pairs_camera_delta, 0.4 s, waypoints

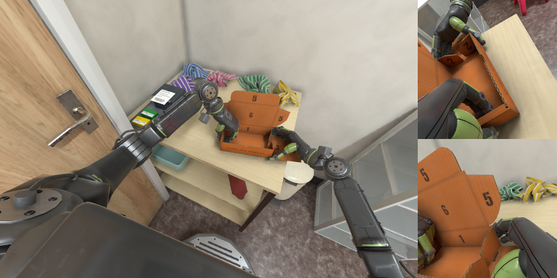R 241 14 634, -83 9 55, 20 -87 45, 96, tips 15 -20 118, 20 111 121, 4 110 123, -12 106 122, -28 106 101. L 64 0 662, -13 63 76, -97 -22 2, 5, tips 16 -32 124, 23 -52 123, 6 -53 122, -10 -43 54, -22 -42 51. Base. Camera 1334, 0 -63 -78

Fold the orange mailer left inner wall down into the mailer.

R: position x=-3 y=+1 z=+0 rotation rx=+0.0 ry=-0.3 rz=-0.5 thumb thumb_x=-1 thumb_y=+1 thumb_z=+0 index index_x=+1 index_y=-7 index_z=+3 middle middle_x=+0 middle_y=+0 middle_z=+0 ring ring_x=+0 ring_y=+0 ring_z=+0 little little_x=+0 little_y=+0 little_z=+0 | L: position x=+1 y=+14 z=+14 rotation rx=-0.8 ry=+0.0 rz=+0.1 grip=-5 thumb thumb_x=+1 thumb_y=-18 thumb_z=-6 index index_x=+0 index_y=+2 index_z=+0 middle middle_x=+0 middle_y=+0 middle_z=+0 ring ring_x=+0 ring_y=+0 ring_z=+2 little little_x=+1 little_y=+1 little_z=+0 | base forward=+0 left=+0 turn_left=+0.0
